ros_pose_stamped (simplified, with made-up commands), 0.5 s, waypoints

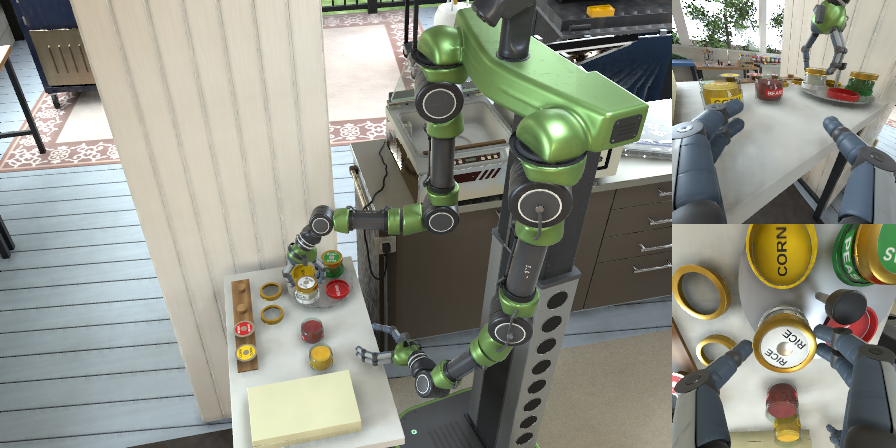R 439 -358 939, -1 0 -100, -100 10 1, 67, tips 0 -43 145, 12 40 146, -12 43 147. L 332 -92 898, 68 -73 -1, -73 -68 -1, 88, tips 0 53 146, 12 -52 147, -12 -52 147. Base. Camera 764 1060 2336, -23 -74 -63, -94 33 -5
right_pose: {position: {x: 0.4394, y: -0.3576, z: 0.9387}, orientation: {x: 0.672, y: -0.741, z: -0.005, w: 0.002}}
right_gripper: {position: 0.0669}
right_thumb: {thumb_x: 0.0000, thumb_y: -0.0428, thumb_z: 0.1448}
right_index: {index_x: 0.0115, index_y: 0.0399, index_z: 0.1461}
right_middle: {middle_x: -0.0115, middle_y: 0.0426, middle_z: 0.1466}
left_pose: {position: {x: 0.3317, y: -0.0920, z: 0.8980}, orientation: {x: 0.648, y: -0.288, z: 0.648, w: 0.278}}
left_gripper: {position: 0.0885}
left_thumb: {thumb_x: 0.0000, thumb_y: 0.0534, thumb_z: 0.1458}
left_index: {index_x: 0.0115, index_y: -0.0520, index_z: 0.1470}
left_middle: {middle_x: -0.0115, middle_y: -0.0524, middle_z: 0.1468}
base: {forward: 0.0000, left: 0.0000, turn_left: 0.000}

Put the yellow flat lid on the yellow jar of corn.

right_pose: {position: {x: 0.4953, y: -0.3170, z: 0.9710}, orientation: {x: 0.698, y: -0.716, z: -0.002, w: 0.001}}
right_gripper: {position: 0.0809}
right_thumb: {thumb_x: 0.0000, thumb_y: -0.0500, thumb_z: 0.1448}
right_index: {index_x: 0.0115, index_y: 0.0482, index_z: 0.1461}
right_middle: {middle_x: -0.0115, middle_y: 0.0481, middle_z: 0.1466}
left_pose: {position: {x: 0.3314, y: -0.0920, z: 0.8981}, orientation: {x: 0.648, y: -0.288, z: 0.648, w: 0.278}}
left_gripper: {position: 0.0878}
left_thumb: {thumb_x: 0.0000, thumb_y: 0.0533, thumb_z: 0.1459}
left_index: {index_x: 0.0115, index_y: -0.0516, index_z: 0.1471}
left_middle: {middle_x: -0.0115, middle_y: -0.0523, middle_z: 0.1467}
